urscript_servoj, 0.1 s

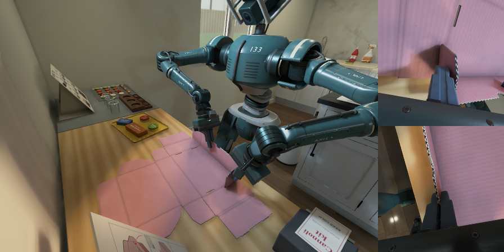R joints 86 14 -110 107 73 -46 14, 353 88 52, 4 43 -90, 100 -7 1, 3. L joints 76 69 -96 105 101 -62 26, 406 275 51, -3 -38 -93, -5 -92 38, 0. Torso joints 452. Base. Camera 780 526 481, -51 -71 -49, -82 57 1
servoj([1.5079, 0.2392, -1.9280, 1.8725, 1.2751, -0.7972, 0.2398]) # right
rq_move(249) # right
servoj([1.3274, 1.2127, -1.6738, 1.8360, 1.7613, -1.0838, 0.4562]) # left
rq_move(255) # left
set_torso([0.452])
set_base([0.000, 0.000, 0.0000])

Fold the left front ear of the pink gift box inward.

servoj([1.4973, 0.2329, -1.9369, 1.8595, 1.2799, -0.7939, 0.2247]) # right
rq_move(255) # right
servoj([1.3146, 1.1385, -1.6628, 1.8835, 1.6981, -1.0631, 0.5928]) # left
set_torso([0.453])
set_base([0.000, 0.000, -0.0001])
